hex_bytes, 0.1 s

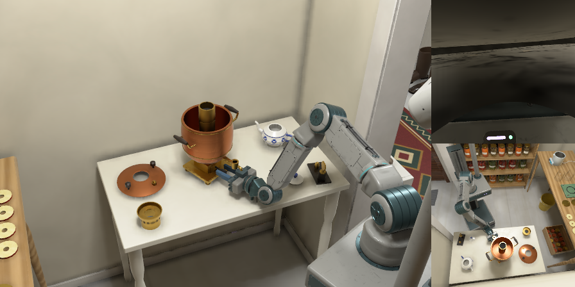R 24 1304 1473, -74 9 67, -67 1 -74, 33. Base. Camera 1356, 0 62 78, 100 0 0

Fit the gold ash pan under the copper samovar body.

7F87FB8018008008006EF800800800
